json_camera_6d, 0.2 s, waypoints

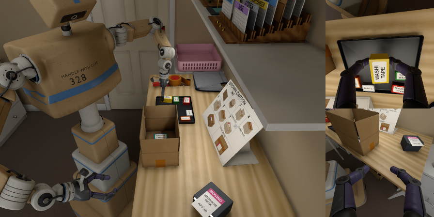R -202 291 796, 71 9 70, 58 48 -66, 50, tips 0 -33 146, 0 33 146. L 0 -73 1406, -5 86 50, 4 -50 86, 39, tips 0 27 146, 0 -28 146. Base. Camera 872, -2 -80 -60
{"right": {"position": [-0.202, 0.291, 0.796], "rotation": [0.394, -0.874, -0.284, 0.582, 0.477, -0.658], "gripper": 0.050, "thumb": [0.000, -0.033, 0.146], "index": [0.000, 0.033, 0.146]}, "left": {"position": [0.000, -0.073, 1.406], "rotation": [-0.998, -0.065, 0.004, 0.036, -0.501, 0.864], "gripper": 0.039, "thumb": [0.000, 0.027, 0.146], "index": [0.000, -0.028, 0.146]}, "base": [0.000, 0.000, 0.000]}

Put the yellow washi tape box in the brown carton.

{"right": {"position": [-0.201, 0.291, 0.796], "rotation": [0.394, -0.874, -0.284, 0.583, 0.477, -0.658], "gripper": 0.049, "thumb": [0.000, -0.034, 0.146], "index": [0.000, 0.033, 0.147]}, "left": {"position": [0.002, -0.068, 1.340], "rotation": [-0.972, -0.199, 0.124, 0.190, -0.361, 0.913], "gripper": 0.024, "thumb": [0.000, 0.014, 0.142], "index": [0.000, -0.008, 0.140]}, "base": [0.000, 0.000, 0.000]}
